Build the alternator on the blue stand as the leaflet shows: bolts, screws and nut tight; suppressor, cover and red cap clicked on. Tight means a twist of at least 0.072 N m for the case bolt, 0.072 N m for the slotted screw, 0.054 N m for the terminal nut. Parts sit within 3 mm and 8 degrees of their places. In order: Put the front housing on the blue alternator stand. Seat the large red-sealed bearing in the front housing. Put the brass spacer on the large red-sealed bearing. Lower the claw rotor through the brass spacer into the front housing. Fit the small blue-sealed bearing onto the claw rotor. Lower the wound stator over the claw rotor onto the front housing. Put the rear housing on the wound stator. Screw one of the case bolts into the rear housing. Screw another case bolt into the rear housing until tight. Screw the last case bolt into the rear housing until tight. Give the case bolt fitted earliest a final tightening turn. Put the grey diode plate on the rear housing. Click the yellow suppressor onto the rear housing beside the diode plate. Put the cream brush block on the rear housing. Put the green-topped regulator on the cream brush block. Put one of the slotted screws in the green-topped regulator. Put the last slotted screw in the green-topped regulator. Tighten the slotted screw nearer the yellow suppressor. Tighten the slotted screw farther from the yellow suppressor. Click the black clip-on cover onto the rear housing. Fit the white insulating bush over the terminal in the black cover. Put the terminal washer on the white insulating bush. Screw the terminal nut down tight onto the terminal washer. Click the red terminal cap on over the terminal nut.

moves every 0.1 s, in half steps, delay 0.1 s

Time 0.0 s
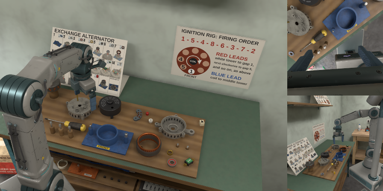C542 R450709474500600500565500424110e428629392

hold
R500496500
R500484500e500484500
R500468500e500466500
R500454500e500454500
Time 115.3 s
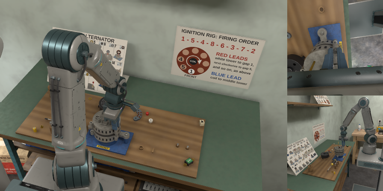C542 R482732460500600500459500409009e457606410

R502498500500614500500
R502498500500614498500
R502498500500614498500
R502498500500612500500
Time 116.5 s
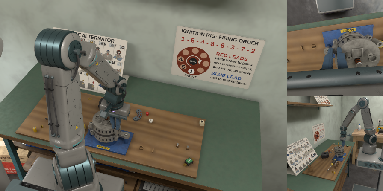C542 R482732460500600500405500531019e452606412

hold
R498500500500496500500
R500500500500464500500
R500500500500422500500
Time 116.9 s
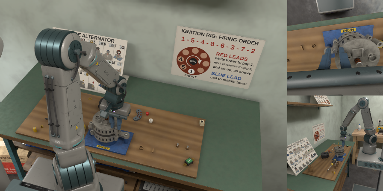C542 R482732460500600500404500528019e452606412

R500500500500394500500
R500500498500388500500
R500500498500388500500
R500500500500388500500
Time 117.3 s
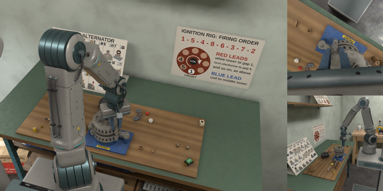C542 R482732460500600500410500457019e454606411

R500500500498386500500
R500500500498386500500
R500500500500388500500
R500500500500388500500
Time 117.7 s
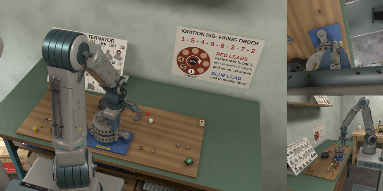C542 R482732460500600500469500405019e457606410

R500500500500388500500
R500500500498386500500
R500500500498386500500
R500500500500388500500
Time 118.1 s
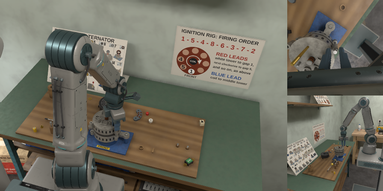C542 R482732460500600500547500412019e459605409

R500500500500388500500
R500500500500388500500
R500500500498388500500
R500500500500388500500
